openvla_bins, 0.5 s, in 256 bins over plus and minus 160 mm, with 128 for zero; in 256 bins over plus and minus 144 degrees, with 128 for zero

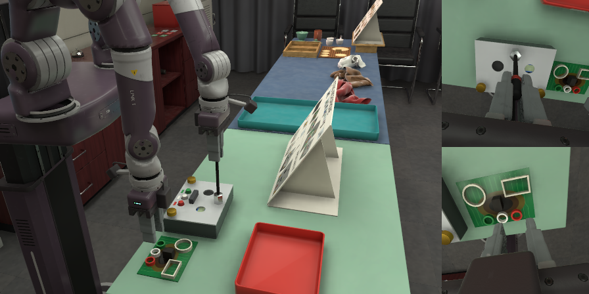R -149 186 870, 2 89 45, -28 44 -85, 30. L -12 18 989, 3 89 45, -32 43 -84, 14. Base. Camera 1451, -3 -89 -45

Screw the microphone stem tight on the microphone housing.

128 128 128 128 128 128 80 128 128 128 128 128 128 107 128 128 128
